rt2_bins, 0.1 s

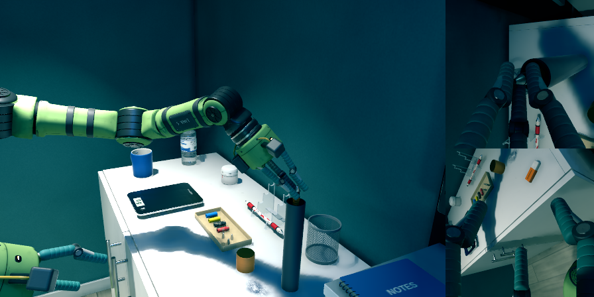R 486 -26 992, 42 73 -53, 62 -66 -42, 69. L 725 333 1023, 68 8 -73, -28 -89 -36, 15. Camera 818 -380 1355, -32 89 -33, 94 34 0

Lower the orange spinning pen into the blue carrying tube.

0 128 128 128 128 128 128 83 128 128 127 128 128 128 193
